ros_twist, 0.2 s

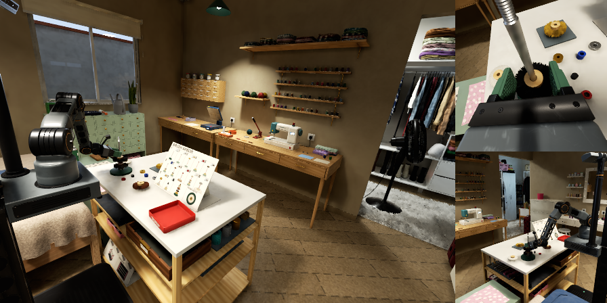R 441 394 926, 93 -8 -35, -9 -100 0, 60. Base. Camera -70 -1037 1428, 72 62 -31, 67 -74 8

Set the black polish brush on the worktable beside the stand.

twist: {linear: {x: 0.053, y: -0.008, z: -0.071}, angular: {x: 0.00, y: 0.00, z: 0.00}}
gripper: {position: 0.060}
cmd_vel: {linear: {x: 0.000, y: 0.000}, angular: {z: 0.00}}
